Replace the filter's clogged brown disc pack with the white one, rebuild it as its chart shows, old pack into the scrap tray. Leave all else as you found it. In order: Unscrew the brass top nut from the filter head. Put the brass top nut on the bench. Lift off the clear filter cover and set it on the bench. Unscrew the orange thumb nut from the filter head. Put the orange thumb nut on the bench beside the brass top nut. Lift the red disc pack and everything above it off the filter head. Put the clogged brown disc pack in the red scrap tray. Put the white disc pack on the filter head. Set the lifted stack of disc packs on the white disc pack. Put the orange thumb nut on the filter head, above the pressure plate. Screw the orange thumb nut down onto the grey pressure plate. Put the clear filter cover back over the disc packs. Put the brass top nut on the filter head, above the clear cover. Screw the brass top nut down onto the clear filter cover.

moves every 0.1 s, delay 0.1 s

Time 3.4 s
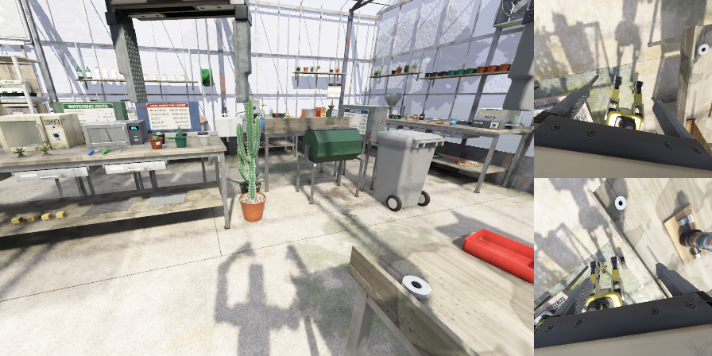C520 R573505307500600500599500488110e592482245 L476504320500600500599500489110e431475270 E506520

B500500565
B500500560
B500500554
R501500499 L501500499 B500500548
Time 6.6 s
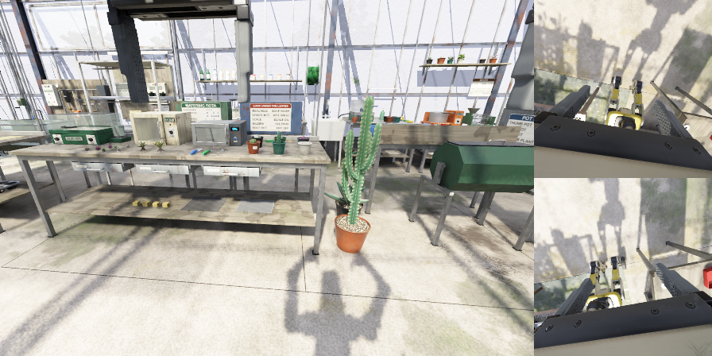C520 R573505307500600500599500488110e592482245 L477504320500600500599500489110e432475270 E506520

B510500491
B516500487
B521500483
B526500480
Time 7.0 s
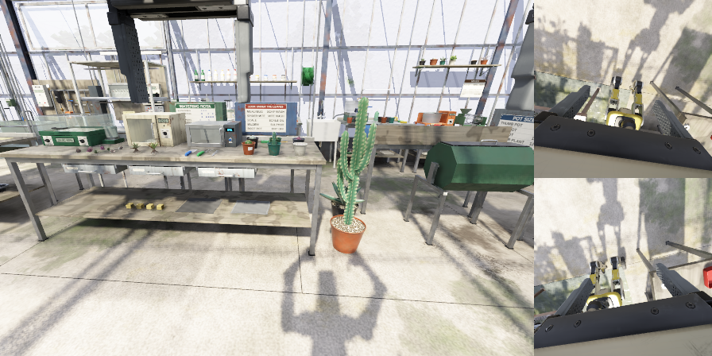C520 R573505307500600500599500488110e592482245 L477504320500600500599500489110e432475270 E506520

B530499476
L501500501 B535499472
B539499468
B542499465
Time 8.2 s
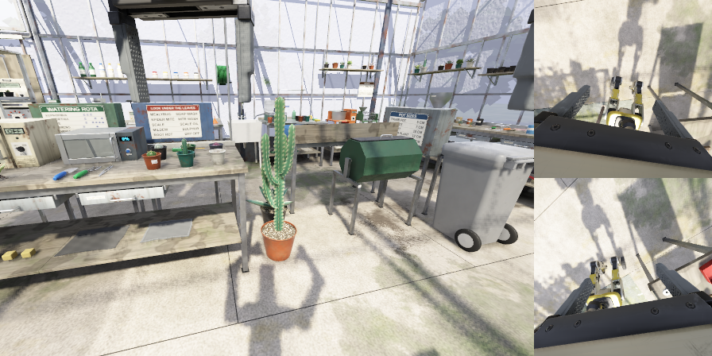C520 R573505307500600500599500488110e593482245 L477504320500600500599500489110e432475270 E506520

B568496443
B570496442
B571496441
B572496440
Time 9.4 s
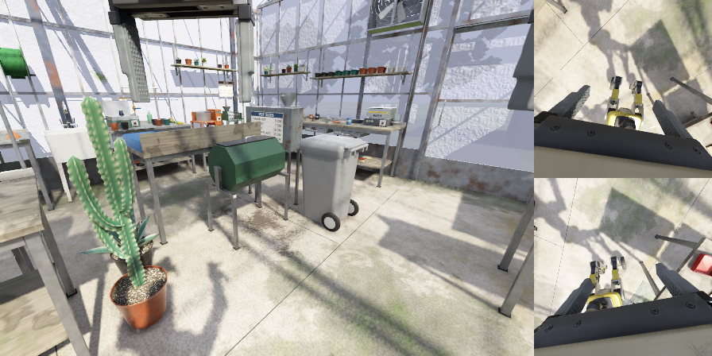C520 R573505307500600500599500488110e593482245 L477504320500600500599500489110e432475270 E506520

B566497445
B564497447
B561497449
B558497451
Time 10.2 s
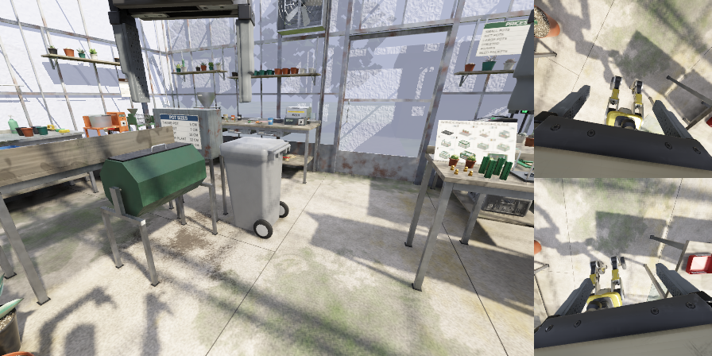C520 R573505307500600500599500488110e593482245 L477504320500600500599500489110e432475270 E506520

B541499465
R499500499 B537499469
B533499473
B528499477
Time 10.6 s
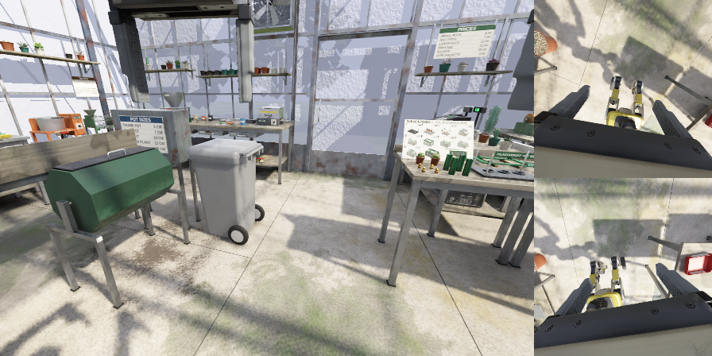C520 R573505307500600500599500488110e593482245 L477504320500600500599500489110e432475270 E506520

L499500499 B524500480
B519500484
R499499500 B514500488
B509500492
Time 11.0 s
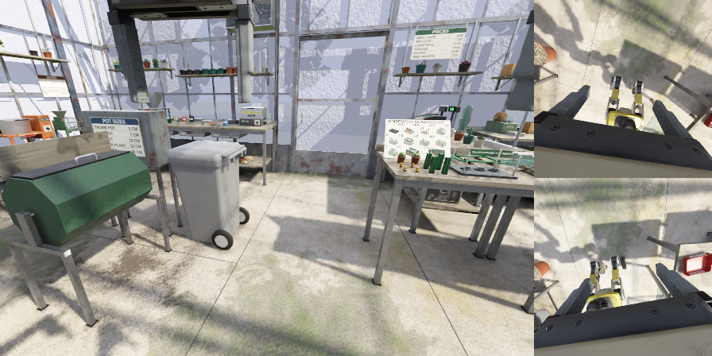C520 R573505307500600500599500488110e593482244 L477504320500600500599500489110e432475270 E506520

B505500496
hold
hold
hold
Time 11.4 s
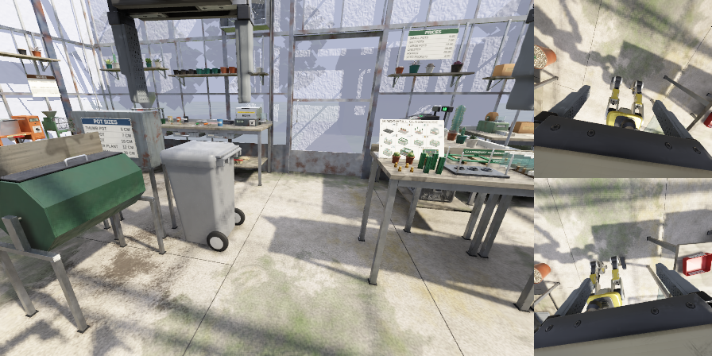C520 R573505307500600500599500488110e592482245 L477504320500600500599500489110e432475270 E506520

B501500499
B504500497
B508500494
B512500490
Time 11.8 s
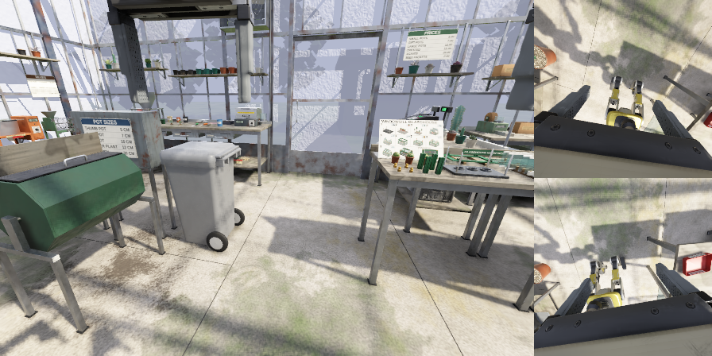C520 R573505307500600500599500488110e592482245 L477504320500600500599500489110e432475270 E506520

B515500487
B518500484
B522499481
B525499478
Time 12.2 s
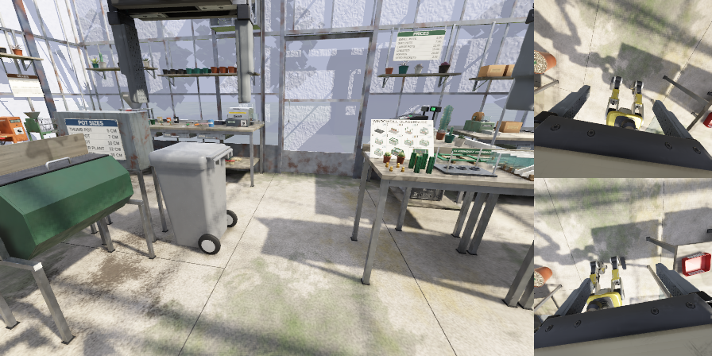C520 R573505307500600500599500488110e592482245 L477504320500600500599500489110e432475270 E506520

B528499476
B532500473
R500500500 B536499470
B538499467
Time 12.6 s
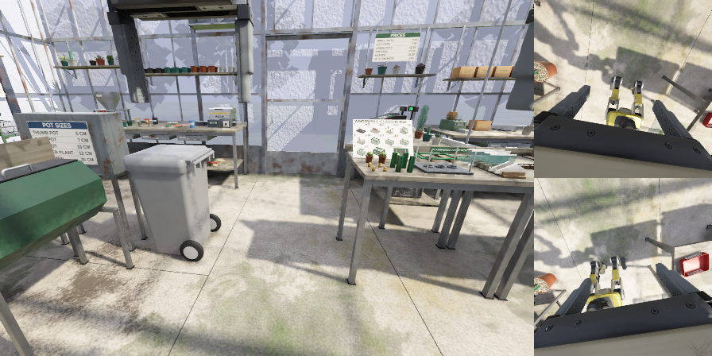C520 R573505307500600500599500488110e592482245 L477504320500600500599500489110e432475270 E506520

B541499464
R501500499 L501500500 B544498461
B547498459
B550498457
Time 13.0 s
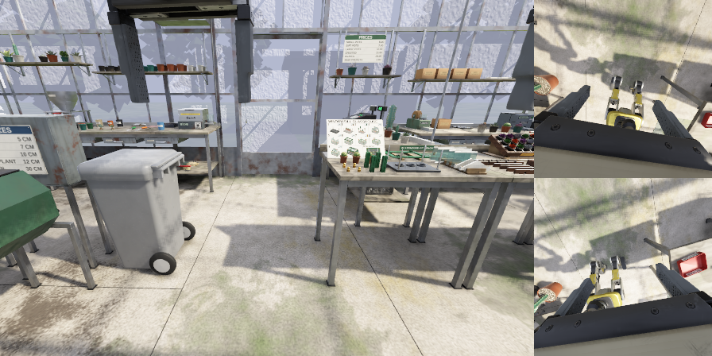C520 R573505307500600500599500488110e593482245 L477504320500600500599500489110e432475270 E506520

B553498455
B555498453
B558497451
B560497448
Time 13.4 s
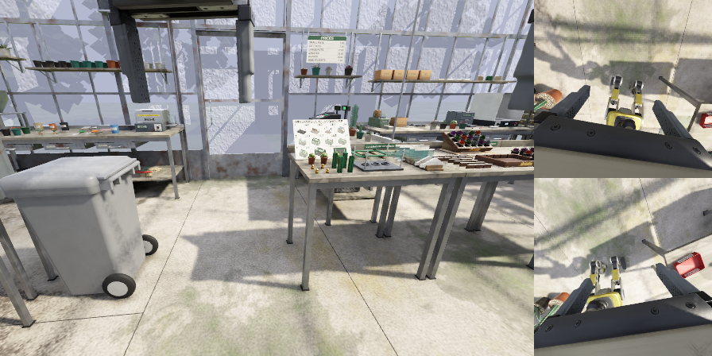C520 R573505307500600500599500488110e593482245 L477504320500600500599500489110e432475270 E506520

B562497446
B563497445
B565497444
L501500500 B567496442
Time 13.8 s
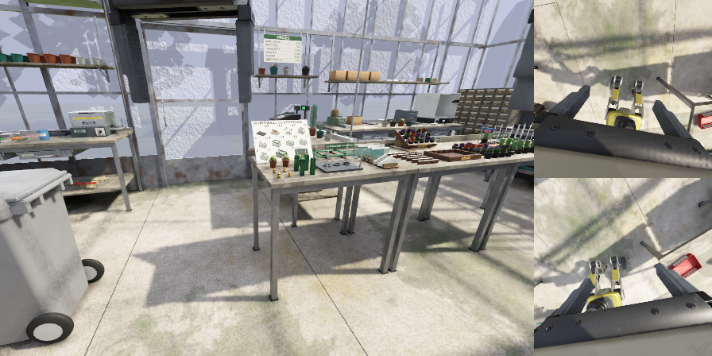C520 R573505307500600500599500488110e593482245 L477504320500600500599500489110e432475270 E506520

B569496441
B570496440
B571496438
B572496437
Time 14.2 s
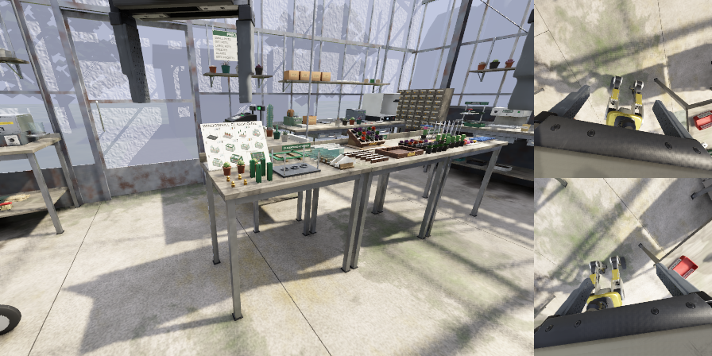C520 R573505307500600500599500488110e593482245 L477504320500600500599500489110e432475270 E506520

B573496437
B574496437
B574496436
B574495436
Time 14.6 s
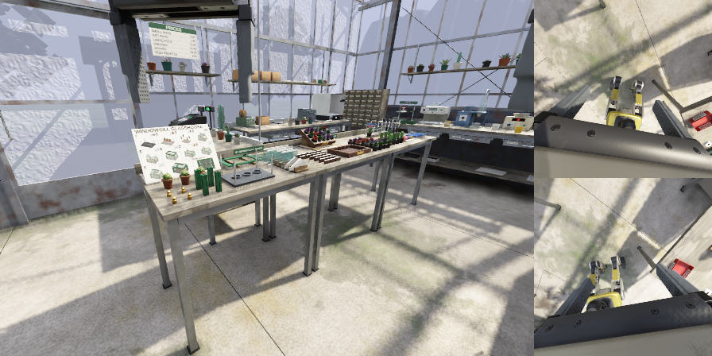C520 R573505307500600500599500488110e593482245 L477504320500600500599500489110e432475270 E506520

B574495436
B574496436
B574496436
B574496436
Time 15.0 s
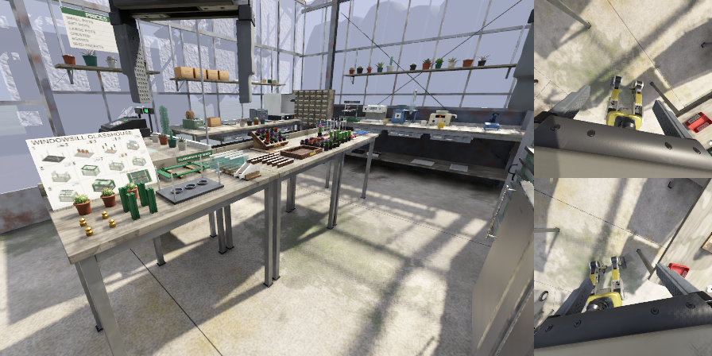C520 R573505307500600500599500488110e593482245 L477504320500600500599500489110e432475270 E506520

B573496437
B572496438
B571496439
B570496439
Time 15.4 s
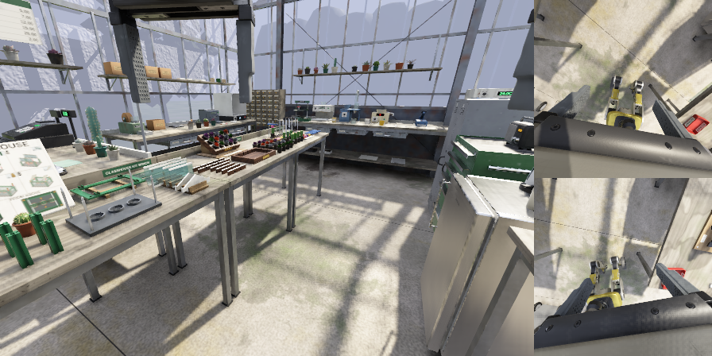C520 R573505307500600500599500488110e593482245 L477504320500600500599500489110e432475270 E506520

B569496440
B568496442
B566496444
B564497445
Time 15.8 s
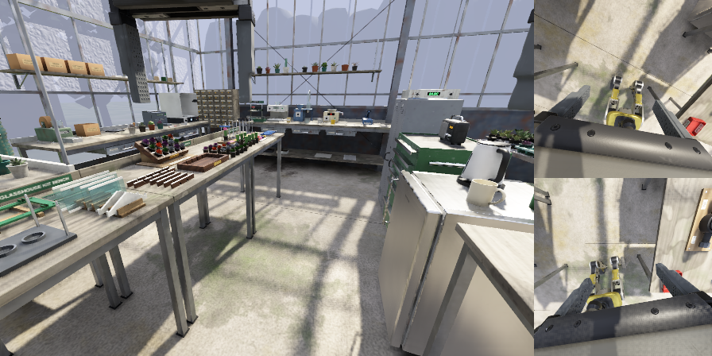C520 R573505307500600500599500488110e593482245 L477504320500600500599500489110e432475270 E506520

B562497446
B560497448
B557497450
B555498452
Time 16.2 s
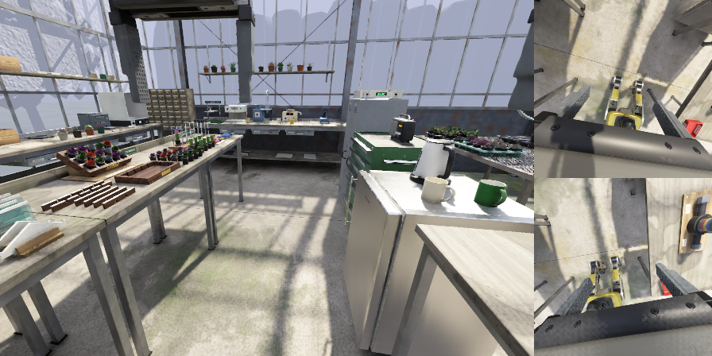C520 R573505307500600500599500488110e593482244 L477504320500600500599500489110e432475270 E506520

B553498455
B551498457
B548498459
B544499461
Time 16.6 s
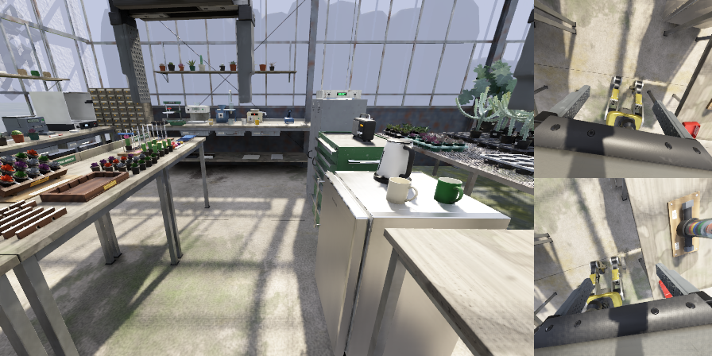C520 R573505307500600500599500488110e593482244 L477504320500600500599500489110e432475270 E506520

B541499464
B539499467
B536499469
L500500500 B532499472
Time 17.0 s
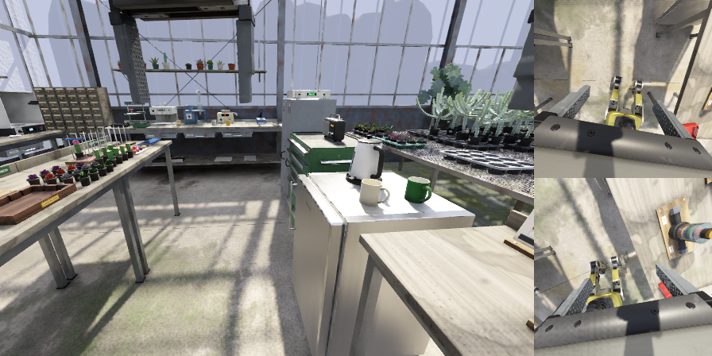C520 R573505307500600500599500488110e593482245 L477504320500600500599500489110e432475270 E506520

B529499475
B526499478
B522500481
B518500484
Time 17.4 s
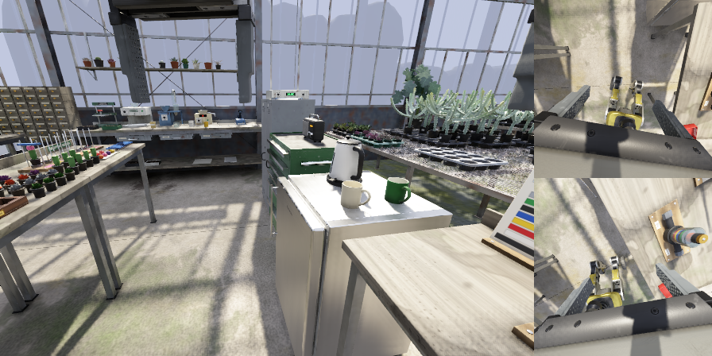C520 R573505307500600500599500488110e593482245 L477504320500600500599500489110e432475270 E506520

R499499500 B515500487
L499500499 B512500490
B508500493
B504500496
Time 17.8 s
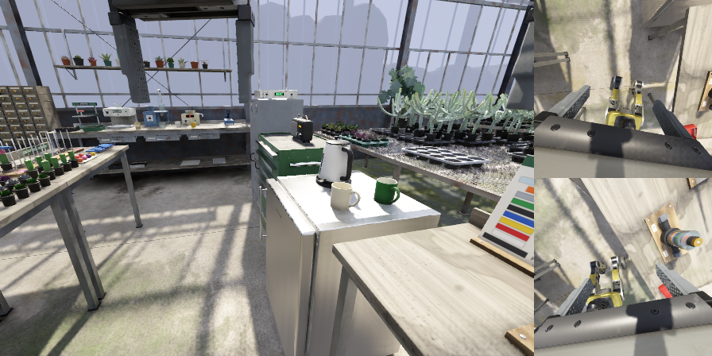C520 R573505307500600500599500488110e592482245 L477504320500600500599500489110e432475270 E506520

L500499499
R500500499
hold
hold
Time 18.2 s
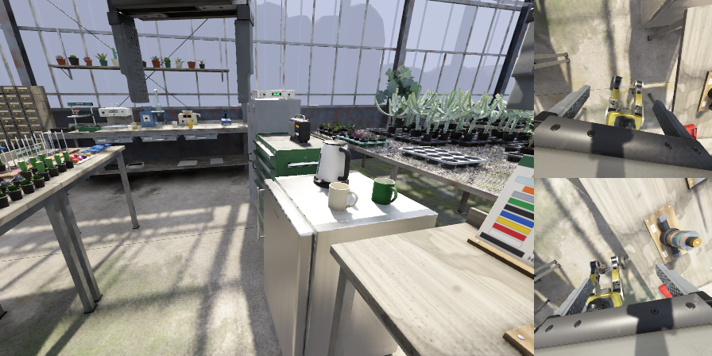C520 R573505307500600500599500488110e592482245 L477504320500600500599500489110e432475270 E506520

hold
B501500496
B503500489
B505500481
B507500473
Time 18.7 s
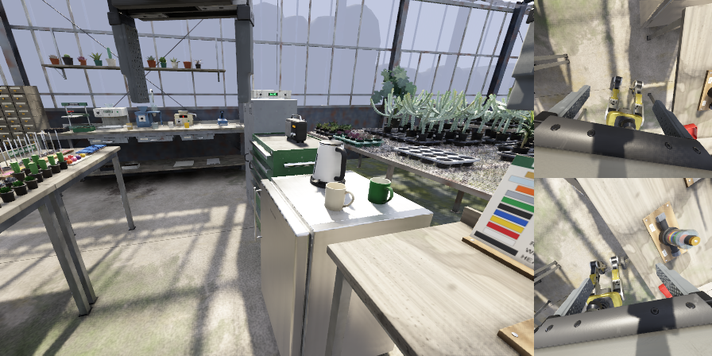C520 R573505307500600500599500488110e592482245 L477504320500600500599500489110e431475269 E506520

B509500465
L501500500 B511499458
R501500500 B513499452
B514499445
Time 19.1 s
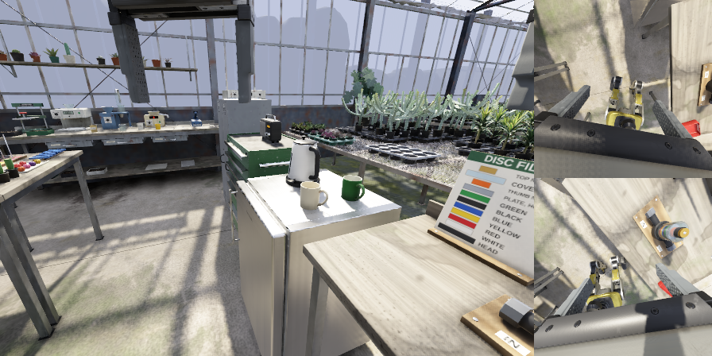C520 R573505307500600500599500488110e592482246 L477504320500600500599500489110e431475268 E506520

B516499439
R500500499 B517499434
B518499430
L501500500 B519499426
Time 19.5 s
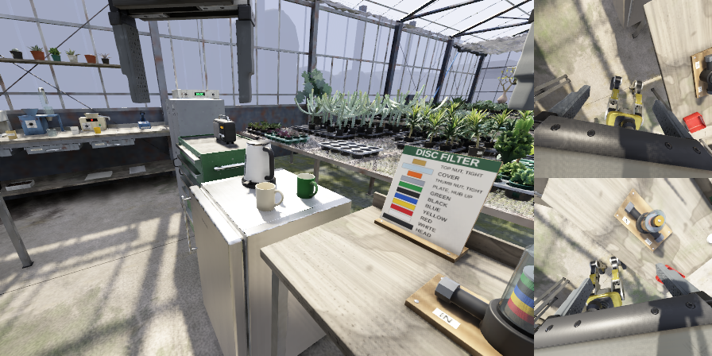C520 R573505306500600500599500488110e592482246 L477504320500600500599500489110e430475267 E506520

B520499423
R501500500 B521499421
B521498420
B521498419
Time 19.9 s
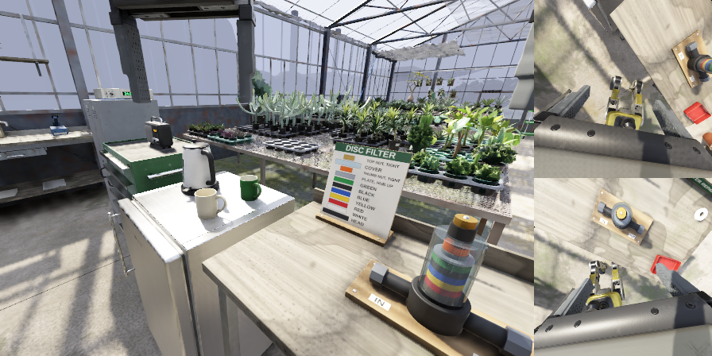C520 R574505306500600500599500488110e592482246 L477504320500600500599500489110e430475267 E506520

B521498419
B520499421
B520499423
B519499426
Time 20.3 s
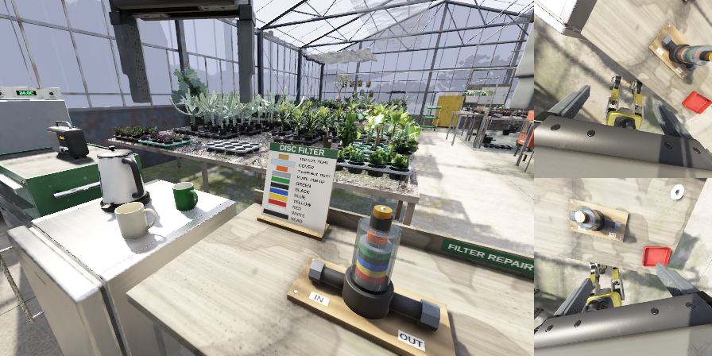C520 R574505306500600500599500488110e592482246 L477504320500600500599500489110e430475267 E506520

B518499430
B517499434
B516499439
B515499445
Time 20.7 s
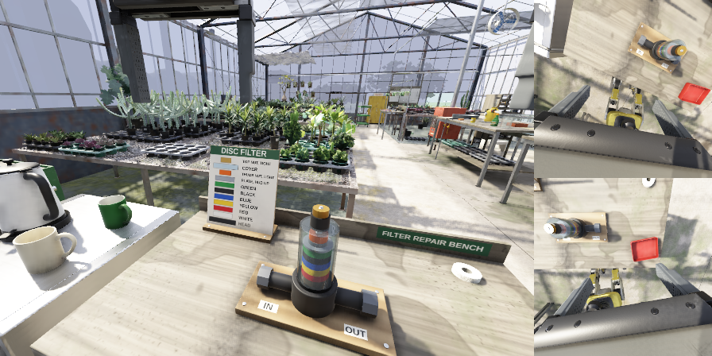C520 R574505306500600500599500488110e592482246 L477504320500600500599500489110e431475268 E506520

R499500500 B513499451
L499500500 B511499458
B509500465
B507500473
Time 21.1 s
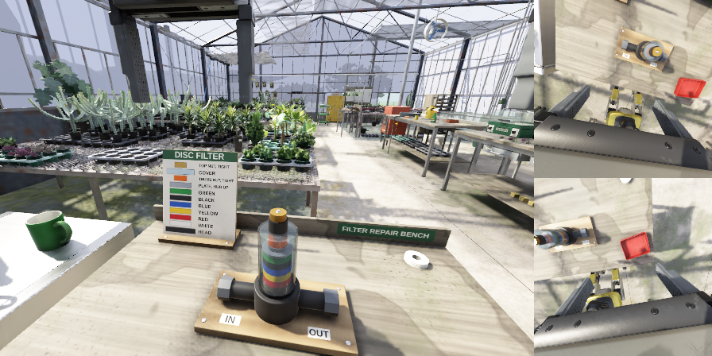C520 R573505306500600500599500488110e592482245 L477504320500600500599500489110e431475269 E506520

B505500481
R500500500 B503500489
R499500501 L499500499
hold
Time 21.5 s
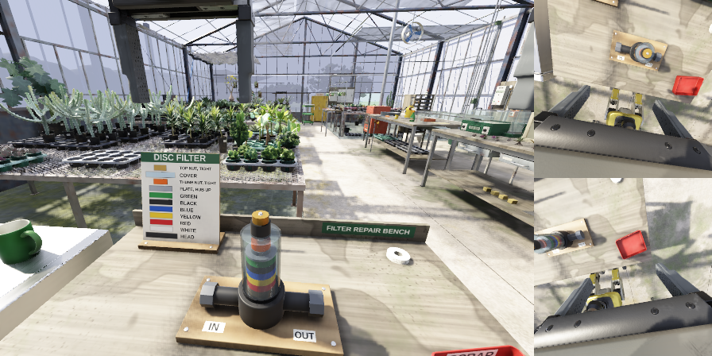C520 R573505307500600500599500488110e592482245 L477504320500600500599500489110e432475270 E506520

hold
hold
hold
E497512
E491538
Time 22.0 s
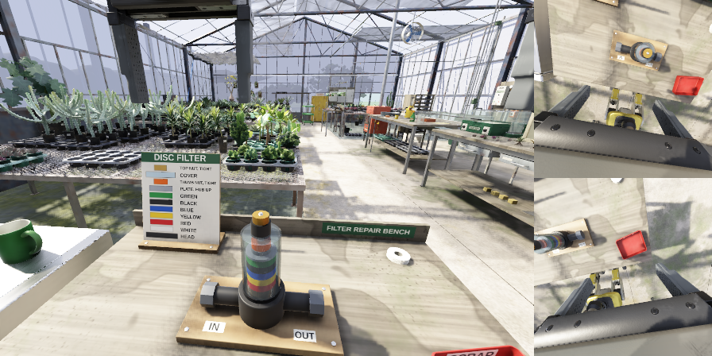C520 R573505307500600500599500488110e592482245 L477504320500600500599500489110e431475270 E506520

E484566
E480582
E481577
E487551
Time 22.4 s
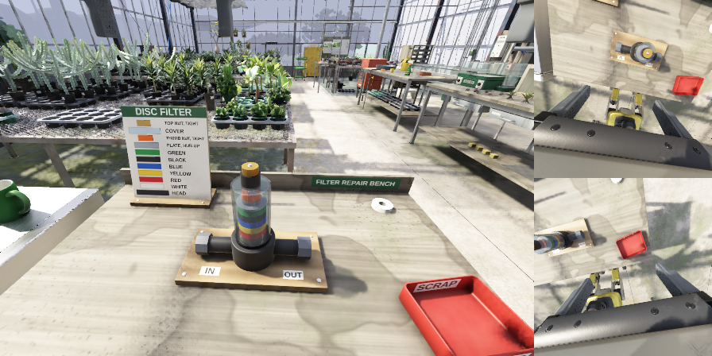C533 R569501311500600500600500494110e591477251 L472499319500600500600500494110e429470267 E503533

hold
hold
hold
hold
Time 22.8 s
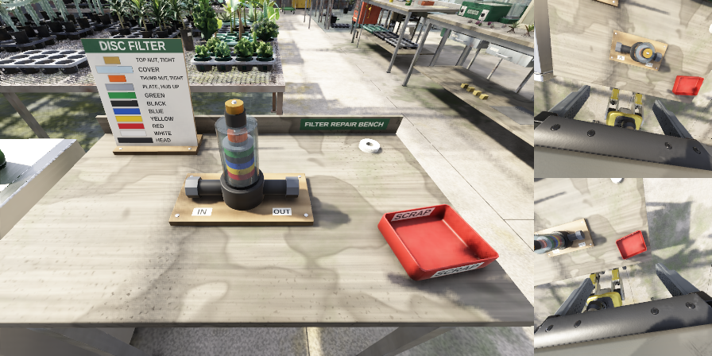C543 R565497316500600500600500499110e590474256 L468496319500600500600500499110e428467264 E500543

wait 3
L501500500500500499500
L504501501500499497500
L508502502500498495500
L512502502501498492500
